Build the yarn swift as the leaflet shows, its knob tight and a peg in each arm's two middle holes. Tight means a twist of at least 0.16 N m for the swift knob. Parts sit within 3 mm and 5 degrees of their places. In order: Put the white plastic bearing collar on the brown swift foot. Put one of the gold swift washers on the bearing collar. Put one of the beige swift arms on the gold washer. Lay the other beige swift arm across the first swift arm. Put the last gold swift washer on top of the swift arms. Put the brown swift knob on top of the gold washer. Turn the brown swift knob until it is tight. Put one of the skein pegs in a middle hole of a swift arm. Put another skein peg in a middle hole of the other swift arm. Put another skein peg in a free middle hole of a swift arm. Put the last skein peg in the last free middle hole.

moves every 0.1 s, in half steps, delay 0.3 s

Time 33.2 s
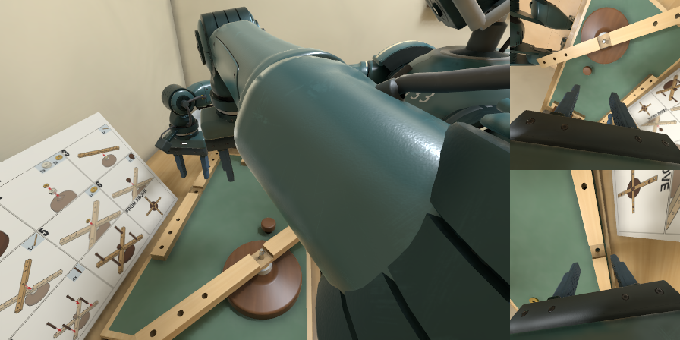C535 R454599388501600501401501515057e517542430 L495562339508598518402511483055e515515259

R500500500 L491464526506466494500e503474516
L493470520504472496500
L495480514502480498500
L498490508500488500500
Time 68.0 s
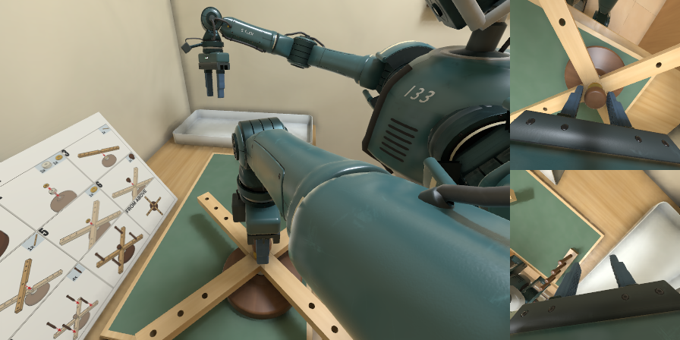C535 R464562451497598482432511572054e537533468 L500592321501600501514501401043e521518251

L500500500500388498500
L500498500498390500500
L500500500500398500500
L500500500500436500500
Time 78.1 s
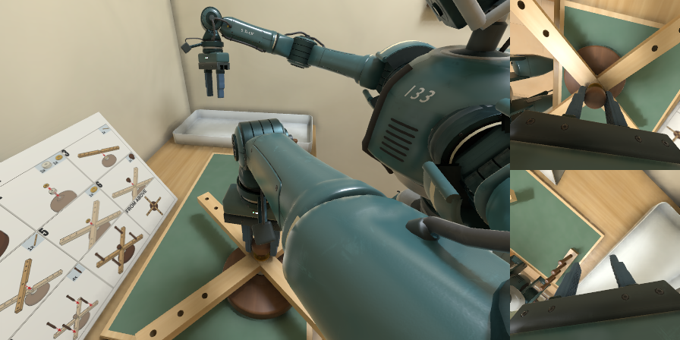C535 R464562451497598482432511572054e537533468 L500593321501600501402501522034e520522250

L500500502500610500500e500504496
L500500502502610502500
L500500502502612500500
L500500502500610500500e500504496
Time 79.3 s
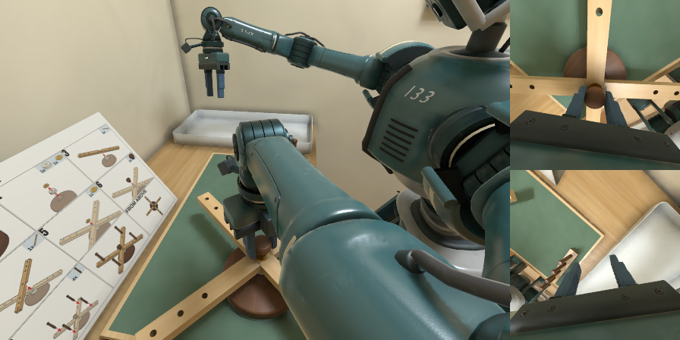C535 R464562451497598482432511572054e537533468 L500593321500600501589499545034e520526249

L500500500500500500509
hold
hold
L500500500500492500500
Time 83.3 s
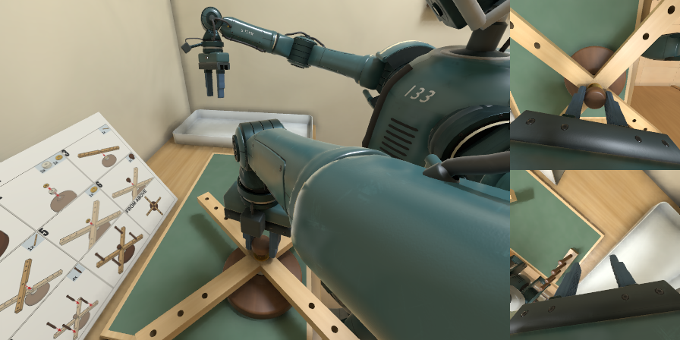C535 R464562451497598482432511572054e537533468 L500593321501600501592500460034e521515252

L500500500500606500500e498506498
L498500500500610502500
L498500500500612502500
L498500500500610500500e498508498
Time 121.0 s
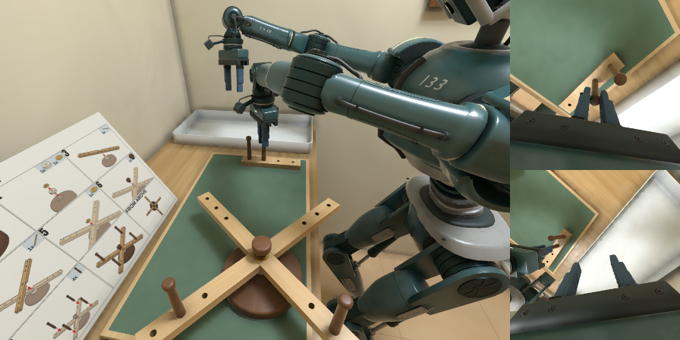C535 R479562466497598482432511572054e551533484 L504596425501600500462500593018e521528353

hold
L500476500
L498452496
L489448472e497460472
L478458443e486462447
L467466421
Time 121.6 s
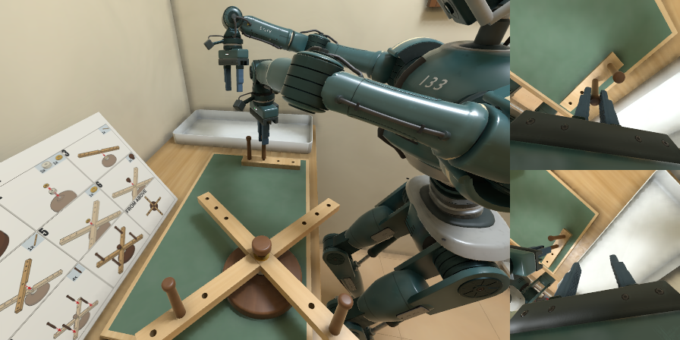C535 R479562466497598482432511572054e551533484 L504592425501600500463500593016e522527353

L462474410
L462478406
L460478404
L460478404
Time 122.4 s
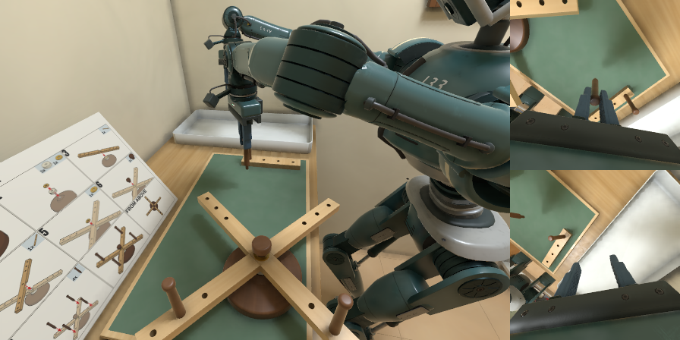C535 R479562466497598482432511572054e551533483 L490579391501600501462500593016e516516323

L462480406
L462478408
L464480413
L471494435
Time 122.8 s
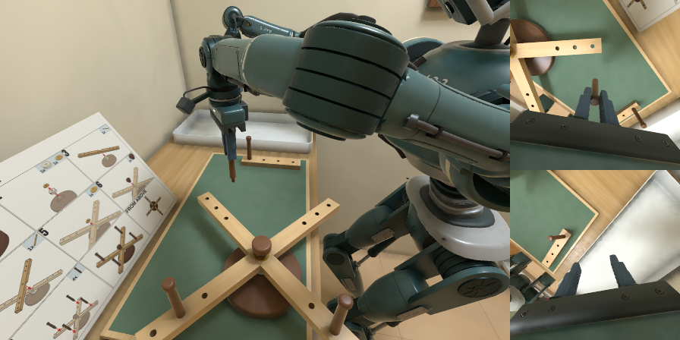C535 R479562466497598482432511572054e551533484 L482574370501600501462500593016e517514306

L482506457
L491510478e504498492
Le502496500
hold
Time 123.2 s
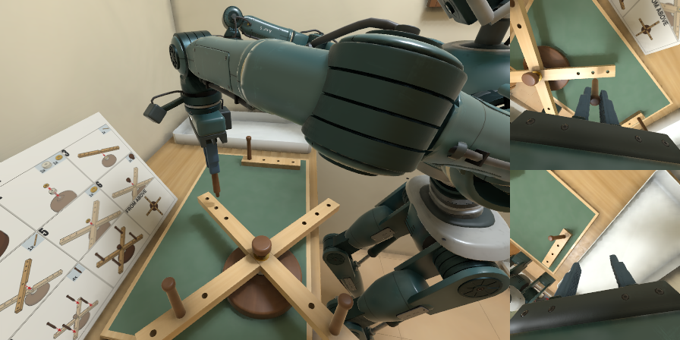C535 R479562466497598482432511572054e551533484 L475571354501600501463500593016e520515294

hold
hold
L500512500
L500524500
L498524500
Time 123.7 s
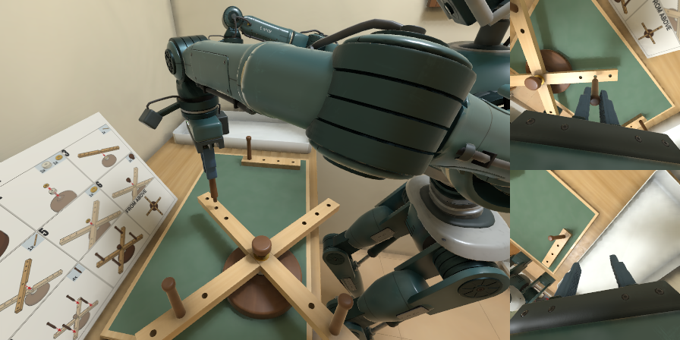C535 R479562466497598482432511572054e551533484 L474572352501600500462500593016e520515293

L498516500
L500514500
L500516500
L500520500
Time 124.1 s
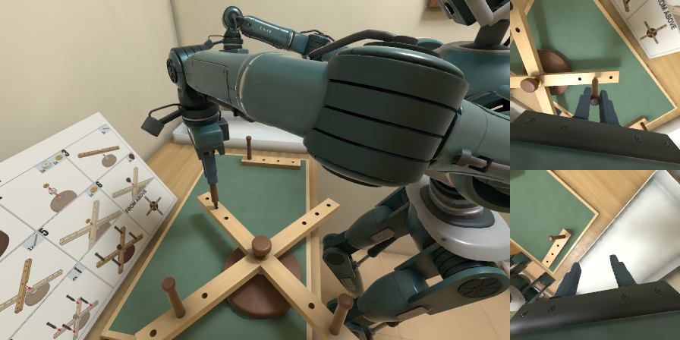C535 R479562466497598482432511572054e551533483 L474576352501600500462500593016e520517293

L500522500
L500514500
hold
hold
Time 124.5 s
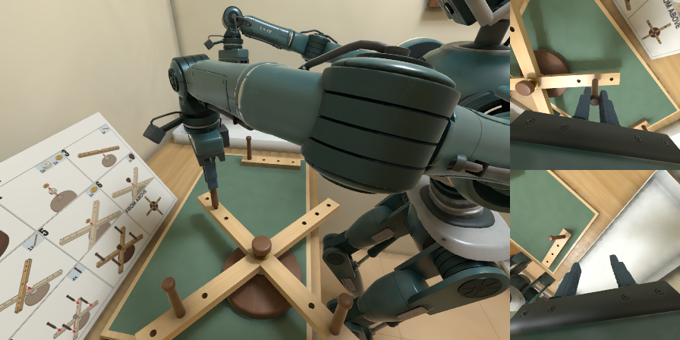C535 R479562466497598482432511572054e551533483 L474579352501600500462500593016e519518293

R507510482502490500500 L500500500500500500516
R514520459506480502496 L500496500
R518528443508472502500 L500480500
R521532433510466502497 L500458500
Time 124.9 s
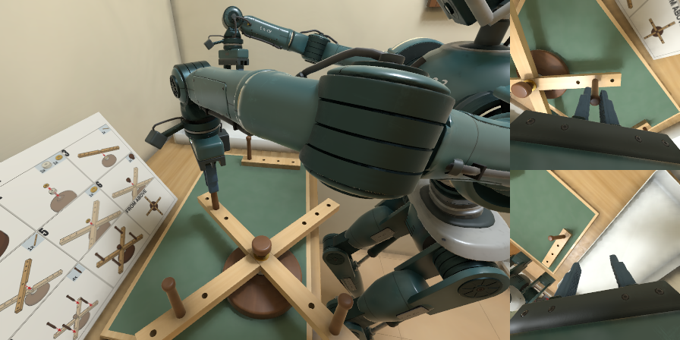C535 R479562466497598482432511572054e551533483 L474581352501600500463500593016e519519293

R523536429510464502500 L500440498506500500500
R525536429510464502497 L496432492510500500500
R523534427510464502500 L479436471514500497500
R523534427510464502497 L466446451516500497500e513492475
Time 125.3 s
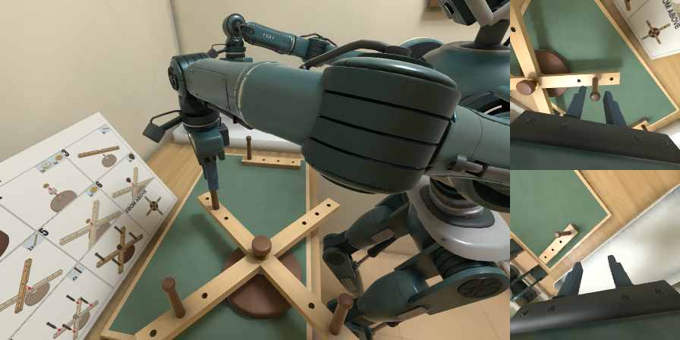C535 R482567457499599486421508560047e552536484 L474578352501600500462500593032e519518293

R523536429510466502500 L460454442516500497500
R521534435508466502500 L460458446516500497500
R516534451506472502500 L468470457512500498500
R509532470504482500500 L479480469508500498500
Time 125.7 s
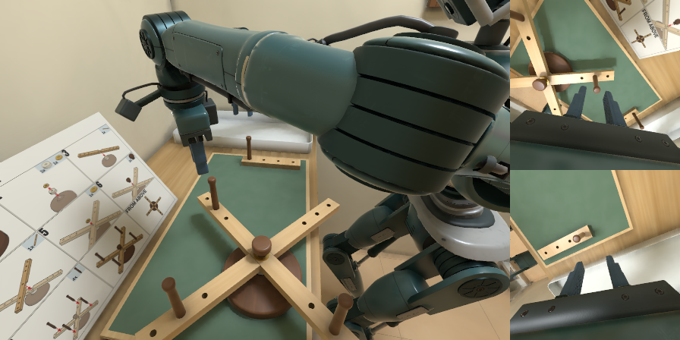C535 R488575441500600494407502537041e549540482 L471565348502600509462493592032e522515288

R505520486502490500500 L487488485
R502506496 L496496496
L500500500
hold
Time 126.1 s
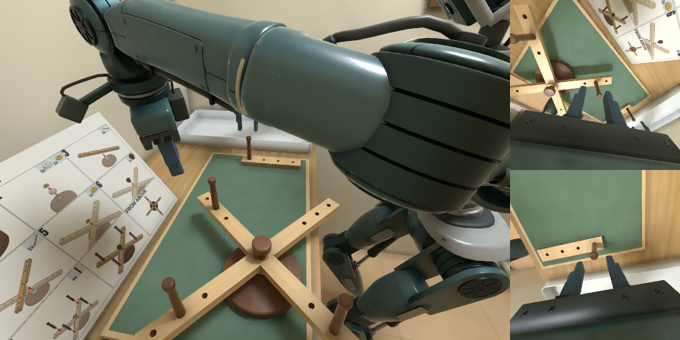C535 R492584428500600501401500513041e546542478 L463556336504598520462483591032e523516286

hold
hold
R498514502500500500493
R498530502502500500492
R500536502
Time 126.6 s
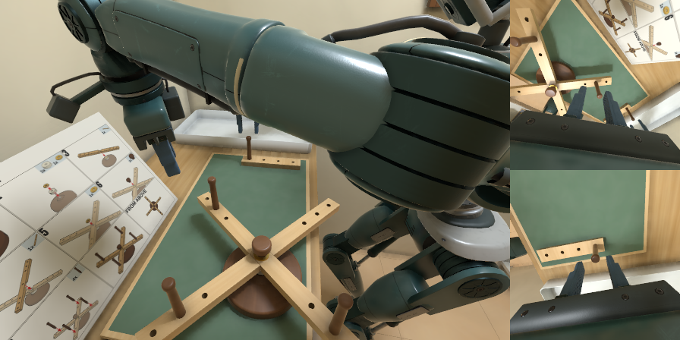C535 R492584427500600501401499512041e546543478 L462556335504598520462483591032e523516286

R500532500
R500528500
R500526500
R500516500
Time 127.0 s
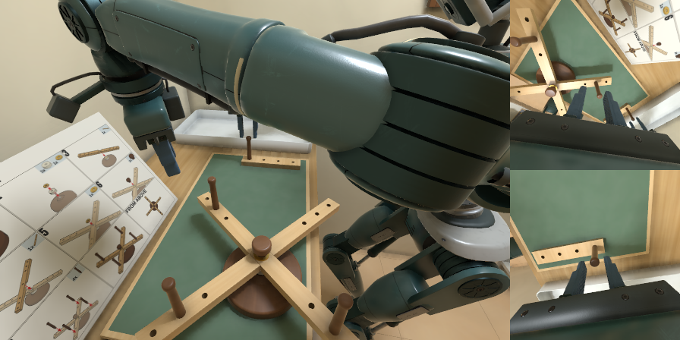C535 R492589428500600502401499512033e546545478 L462556335504598520462483591032e523516286

hold
hold
R500500500500500500467
hold
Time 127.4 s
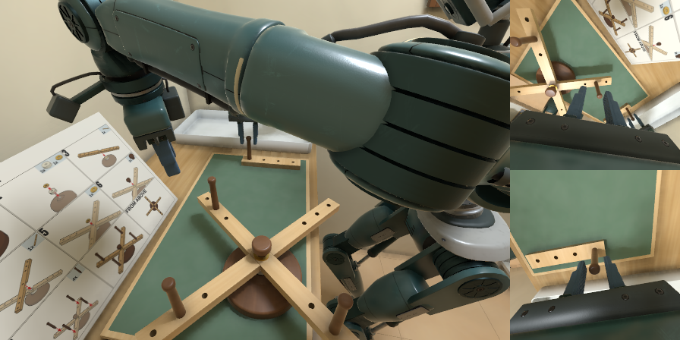C535 R492595428500600502401499512033e547547478 L462556335504598520462483591032e523516286

hold
hold
hold
hold
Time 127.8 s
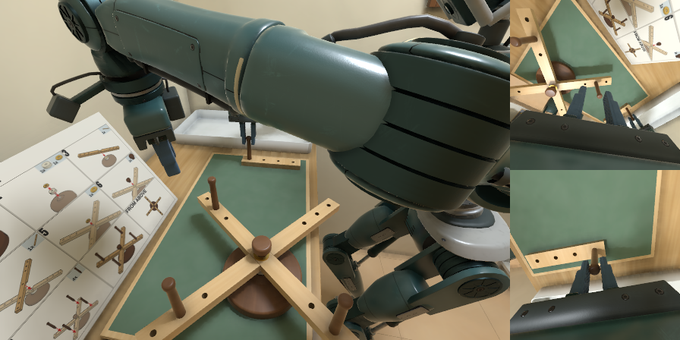C535 R492595428500600502401499512018e547547478 L462556335504598520462483591032e523516286

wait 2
R500474500500502500500
R502450494500504500500
R515448469500510500500
R528458443500516498500
R537468422500520498500
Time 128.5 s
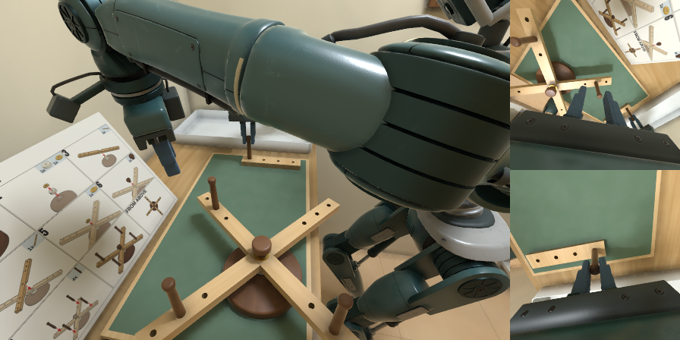C535 R492593428500600502401499512016e547547478 L462556336504598520462483591032e523516286

R542476410500522500500
R546480406500522500500e472482455
R546480404500522500500e474464453
R544482404498520500500e474462445
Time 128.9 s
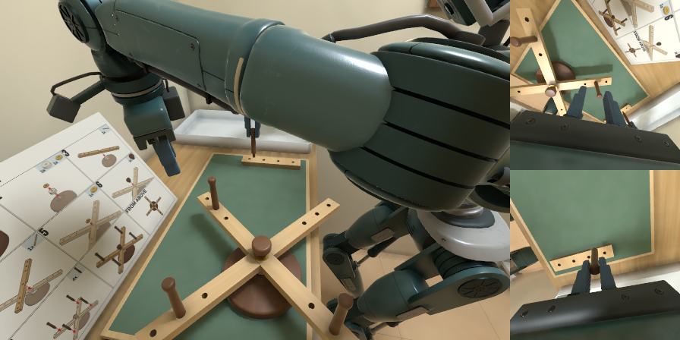C535 R496584419500600502402499521016e543543474 L462556336504598520462483591032e523516286

R546482406498522498500
R546480408500522498500
R546480406500522500500
R546480404500522500500
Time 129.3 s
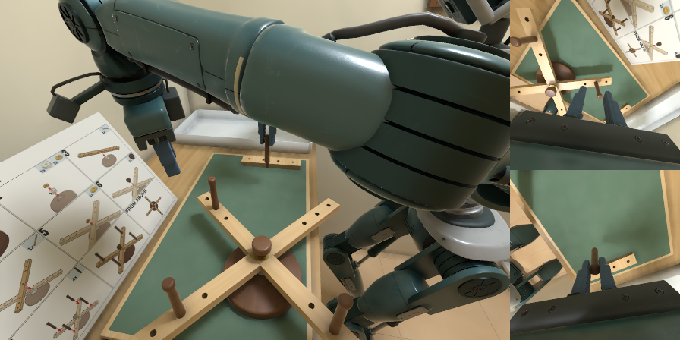C535 R507579396499600502408498539016e537536464 L462556335504598520462483591032e523516286

R544482406500520498500
R544480406500520498500
R546480406500522500500
R546480408498522500500
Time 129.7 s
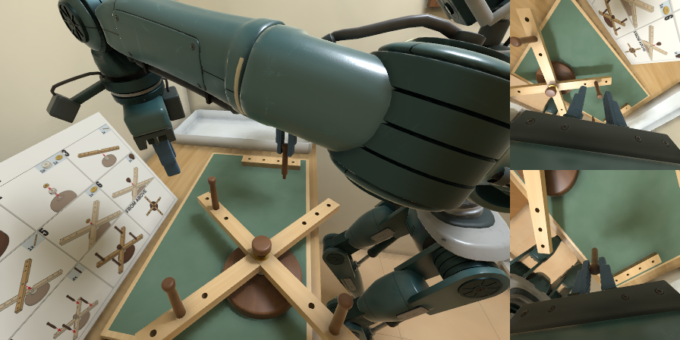C535 R518575376500600502416498554016e533532448 L462556335504598520462483591032e523515286

R542484414498520500500
R531496435500516500500
R520508457500512500500
R509510480
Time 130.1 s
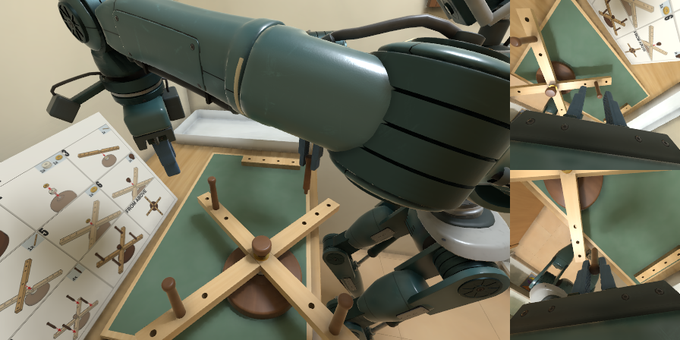C535 R528571356500600502425498567016e531528429 L462556335504598520462483591032e523515286

hold
hold
hold
R496510506500500502500
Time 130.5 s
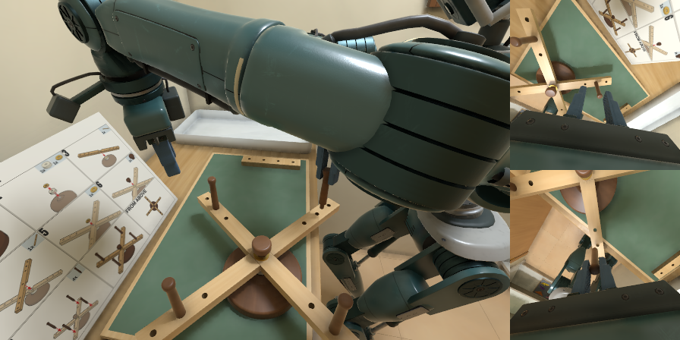C535 R532572346500600502432498573016e532526419 L462556335504598520462483591032e523516286

R493520512498500504500
R492522510
R496518504
R498516500
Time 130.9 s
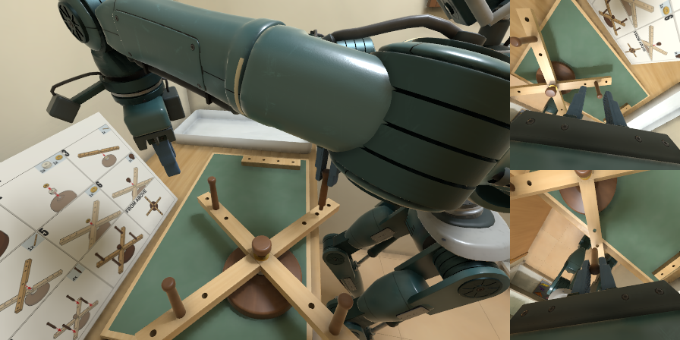C535 R532573346499600502432498573016e532527420 L462556335504598520462483591032e523516286

R500516500
R500520500
R500522500
R500514500
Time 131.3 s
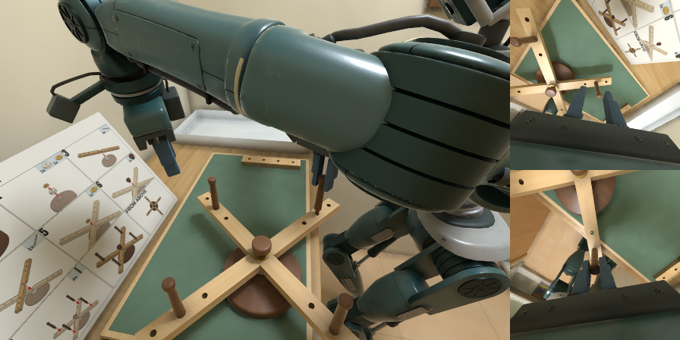C535 R531577347498600501432498573016e532529422 L462556335504598520462483591032e523516286

R500506500500500502500
hold
hold
hold
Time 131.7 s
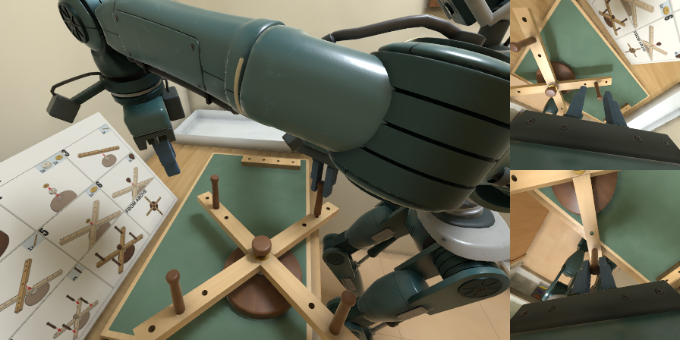C535 R531581347498600501432498573016e531531422 L462556335504598520462483591032e523516286

hold
R500498500500500500516
hold
hold
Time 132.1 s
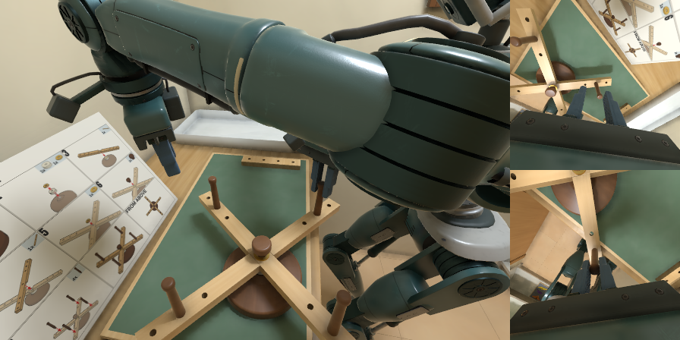C535 R531581347498600501432497573016e531531422 L462556335504598520462483591032e523516286

hold
R500492500
R500472500
R498450506
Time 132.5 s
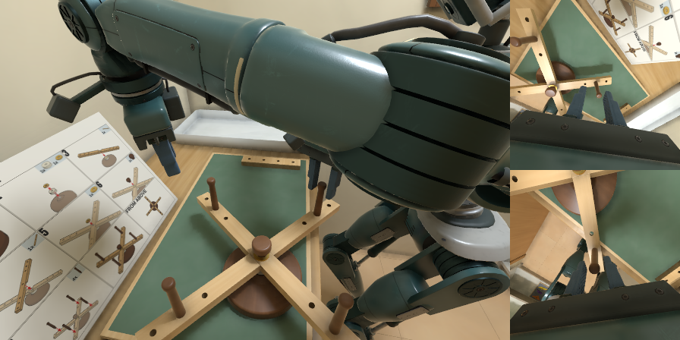C535 R531581347498600501432497573032e531531422 L462556335504598520462483591032e523516286

R497434518
R492430536e509450532
R486436555e510450552
R485444565e509466560
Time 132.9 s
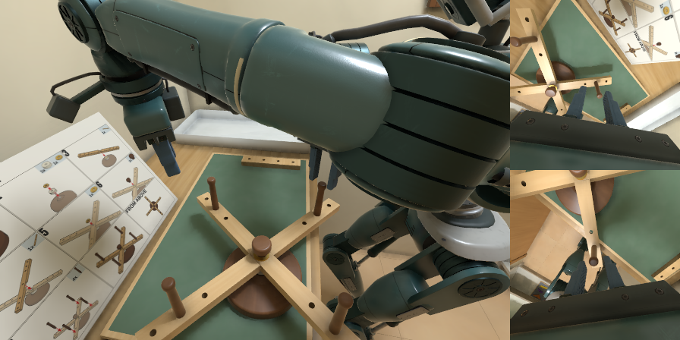C535 R531575348497600501432497573032e532528422 L462556335504598520462483591032e523516286

R485448567e511474562
R487454561e516466555
R490464546e518466541
R493476530e513478527
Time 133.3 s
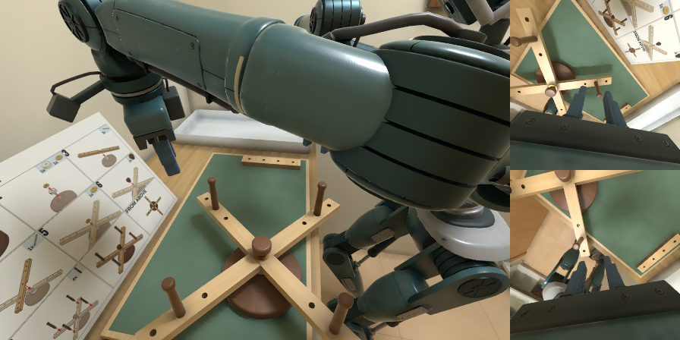C535 R528559360498600501432498573032e534519432 L462556336504598520462483591032e523515286

R497490512
hold
R500500500
hold
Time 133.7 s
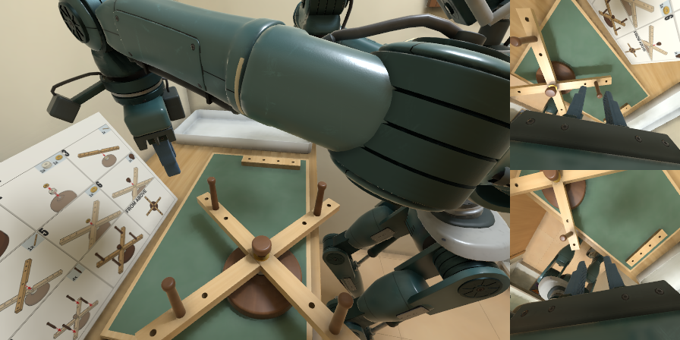C535 R526553369498600501432498573032e537512442 L462556335504598520462483591032e523516286

hold
hold
hold
hold
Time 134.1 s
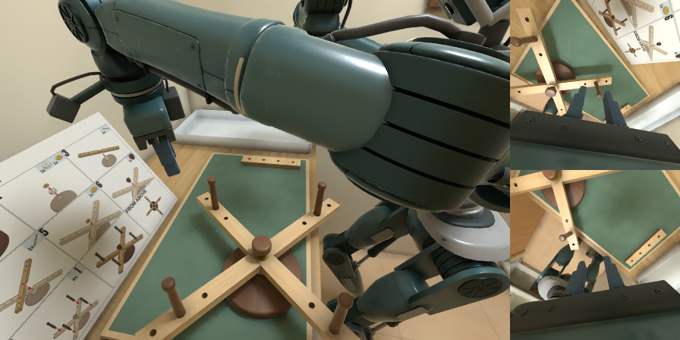C535 R526552369498600502432497573032e537512442 L462556335504598520462483591032e523515286

hold
hold
hold
hold
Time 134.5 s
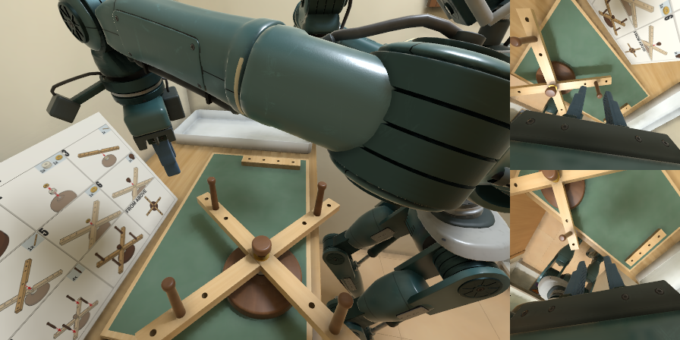C535 R526552369498600502432497573032e537512442 L462556335504598520462483591032e523515286

done
